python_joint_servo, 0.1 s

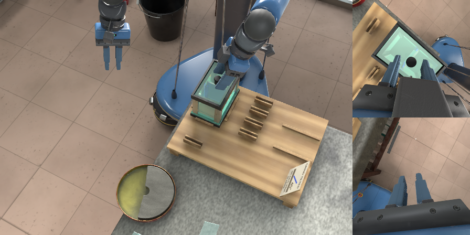R joints -10 1 98 0 -77 150, 517 -140 180, 37 6 -93, 60 -77 19, 22. L joints 3 -10 109 19 -88 -61, 414 163 179, 19 -31 -93, -86 -51 0, 46. Torso joints 826. Base. Camera 1060 408 1091, -44 -27 -85, -49 87 -3
right.servo_j([-0.172, 0.010, 1.710, 0.001, -1.336, 2.619])
right.gripper.move(0.022)
left.servo_j([0.058, -0.176, 1.898, 0.331, -1.544, -1.068])
left.gripper.move(0.046)
torso.move(0.826)
base.move(0.000, 0.000, 0.000)

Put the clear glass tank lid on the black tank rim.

left.servo_j([0.085, -0.183, 1.966, 0.336, -1.609, -1.073])
